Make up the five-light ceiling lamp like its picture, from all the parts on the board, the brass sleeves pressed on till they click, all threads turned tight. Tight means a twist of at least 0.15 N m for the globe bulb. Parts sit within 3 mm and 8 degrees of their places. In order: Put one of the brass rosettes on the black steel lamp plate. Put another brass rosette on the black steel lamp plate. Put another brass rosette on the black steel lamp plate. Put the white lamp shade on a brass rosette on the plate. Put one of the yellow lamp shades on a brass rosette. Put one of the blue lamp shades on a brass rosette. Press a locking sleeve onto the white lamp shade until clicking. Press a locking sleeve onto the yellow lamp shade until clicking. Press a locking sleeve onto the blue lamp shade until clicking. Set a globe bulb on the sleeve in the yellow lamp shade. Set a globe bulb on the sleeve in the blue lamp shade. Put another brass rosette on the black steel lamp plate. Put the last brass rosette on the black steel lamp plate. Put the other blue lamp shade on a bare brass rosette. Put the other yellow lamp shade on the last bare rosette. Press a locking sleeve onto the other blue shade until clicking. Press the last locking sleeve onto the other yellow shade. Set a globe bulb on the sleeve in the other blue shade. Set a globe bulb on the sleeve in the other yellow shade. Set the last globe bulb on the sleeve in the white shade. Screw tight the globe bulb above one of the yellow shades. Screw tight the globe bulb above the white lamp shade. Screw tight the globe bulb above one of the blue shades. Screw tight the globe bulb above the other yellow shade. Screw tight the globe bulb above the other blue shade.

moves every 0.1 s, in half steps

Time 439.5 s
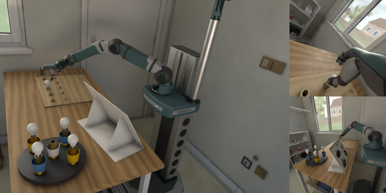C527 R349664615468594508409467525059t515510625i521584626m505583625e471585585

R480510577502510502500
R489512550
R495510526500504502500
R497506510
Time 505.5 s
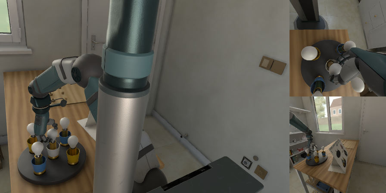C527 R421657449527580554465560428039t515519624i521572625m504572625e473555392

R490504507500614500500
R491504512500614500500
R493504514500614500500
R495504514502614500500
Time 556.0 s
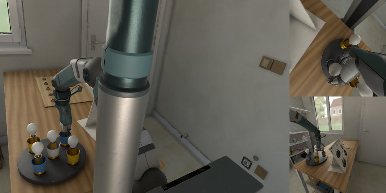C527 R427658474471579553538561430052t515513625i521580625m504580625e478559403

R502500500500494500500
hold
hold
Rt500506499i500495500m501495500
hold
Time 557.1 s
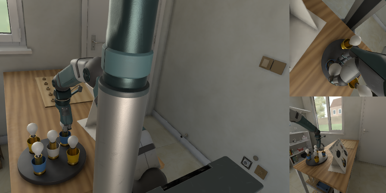C527 R427658474471579553538561430042t516518624i521574625m504574625e478559403

Rt500512499i500493499m500498499
Rt500514498i499491498m500496499
R498500500500502500500
R498500500500512500500i499491498m500495499
R496500498500528500500
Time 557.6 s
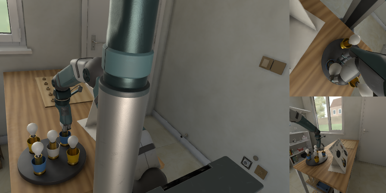C527 R427658474474580555534561428039t515519624i521573625m504573625e478559403

R492502498500556500500t501513498
R490502497500582500500
R488502499500600500500
R486502501500608500500
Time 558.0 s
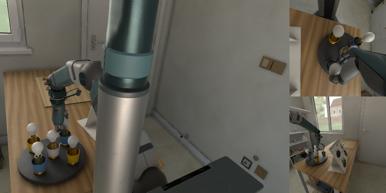C527 R427658473511580559485560422039t515519624i521573625m504573625e475563404

R486502503500612500500
R488502507500614500500
R489502509500614500500
R491502512502614500500
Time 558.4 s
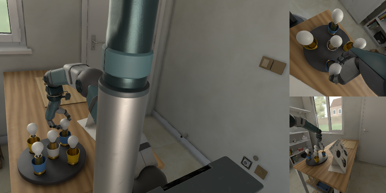C527 R426658474552580531432560458039t515519624i521573625m504572625e472571408

R493502512502612500500
R497502514502612500500
R499502514502612500500
R503502514500614500500
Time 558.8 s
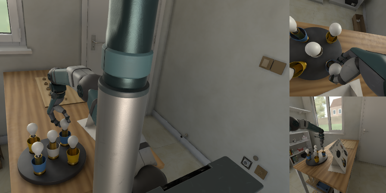C527 R426658474558580483424560523039t515519624i521572625m504572625e472577412

R505502512500612500500
R507502512500612500500
R509502511502614500500
R512502507502614500500
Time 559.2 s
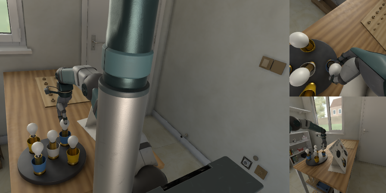C527 R426658475526580446466560572038t515519624i521572625m504572625e475577414

R514502505500612500500t502514497i500492499
R514502503500612500500
R514502499500612500500
R512502497500614500500
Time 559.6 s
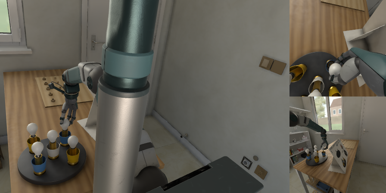C527 R427659475477580445531560574038t515519624i522572625m504572625e479570413

R512502495500614500500
R511502491500612500500
R507502488498612500500
R505502488498612500500
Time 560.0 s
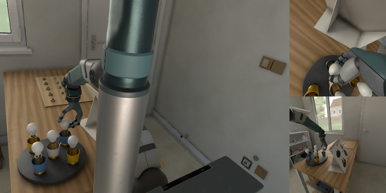C527 R427659475443580481575560527038t515519624i522572625m504572625e482562408

R503502488498612500500
R501502486498610500500
R497502488500604500500
R497502490500594500500
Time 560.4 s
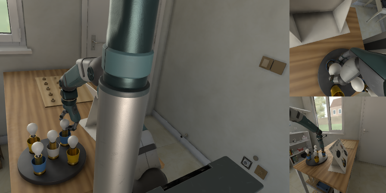C527 R428659474446579527572561465038t515519624i522572625m504572625e481559404

R496502494500570500500
R496502496498544500500
R498502498500520500500
R498502500500506500500
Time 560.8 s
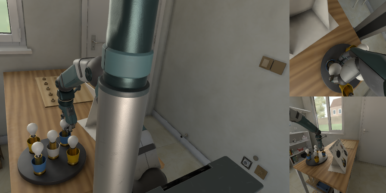C527 R428659474455580541559561446038t515518624i522572625m504572625e480559403

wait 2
Rt501507499i499496499m500499500
Rt500499500i500499500m500499500
Rt500498500i500502500m500502500
Rt500496500i500505500m500505500
Rt500495500i500508500m500508500
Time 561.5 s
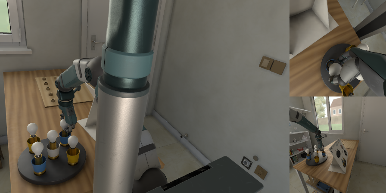C527 R427659474455580541559560446045t515515624i522575625m504575625e480559403

Ri500507500
Rt500499500i500504500
hold
R500498502500492500500
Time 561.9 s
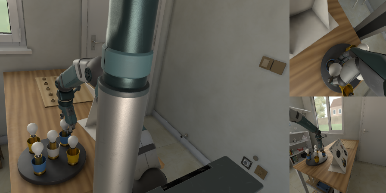C527 R427659474455580540559560447053t515513624i522581625m504580625e480559403

R502498502500480500500
R504498504500456500500
R504498508500428500500
R503498512500406500500
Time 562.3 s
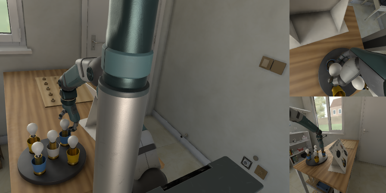C527 R427659474445580524573560468052t515513624i522581625m504580625e481559404

R501500512500394500500
R499502512500388500500
R495500512500386500500
R493500510500388500500
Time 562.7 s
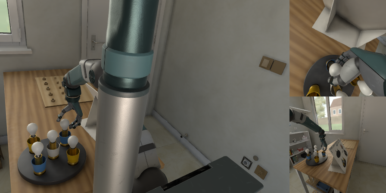C527 R427659475448580471570560538052t515513624i522581625m504580625e481563408

R494500508502396500500
R494500506502416502500
R496500504500442500500
R498500502500468500500
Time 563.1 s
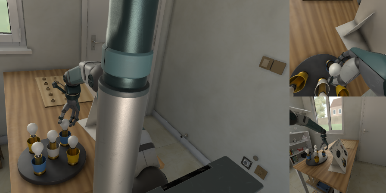C527 R427659476470580448540560569052t515513624i522581625m504580625e480568412

hold
R500500498500498500500
hold
R498500500
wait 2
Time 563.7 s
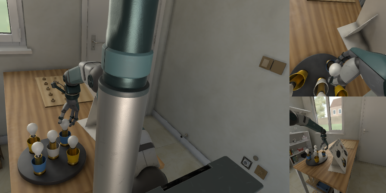C527 R427659475472580447538560570052t515513624i522581625m504580625e480568412

Rt500506500i499495500m500496500
hold
Ri500495500m500496500
Rt500504500i500495500m500496500
Rt500499500i500495500m500496500
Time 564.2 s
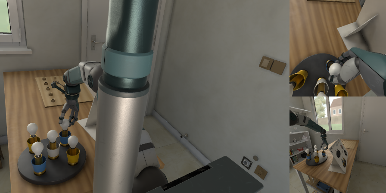C527 R427659475472580447538560570042t515518624i521574625m504575625e480568412

Ri500498500m500496500
Rt499500500m500501500
Rt500509499i500495499m500499500
Rt501517497i500490498m500496499
Rt502522495i499486496m500494498
R502500500500506500500i499486497
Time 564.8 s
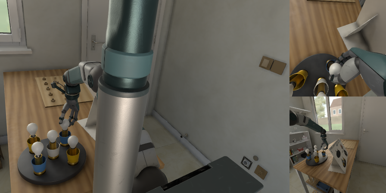C527 R427659475471580447538560570038t515520624i521572625m504573625e480568412

R504500500500520500500t501521496i499485497m500493499
R506500498500544500500m500493499
R508502494500572500500
R509502490500594500500t502521495
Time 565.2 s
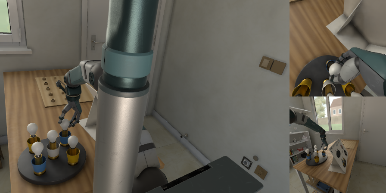C527 R427659475452580463563560550038t515519624i521572625m504572625e481565410

R507502488500608500500
R505502486498612500500
R503502486498614500500
R501502486498612500500
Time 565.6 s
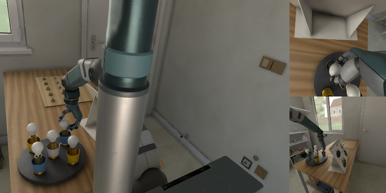C527 R428659475440579510579561488037t510519624i522571625m504573625e482560406

R497500486498606500500t507522495i499488497
R497500488498586500500
R496500492500558500500t512522495i498488497
R498500498500534500500
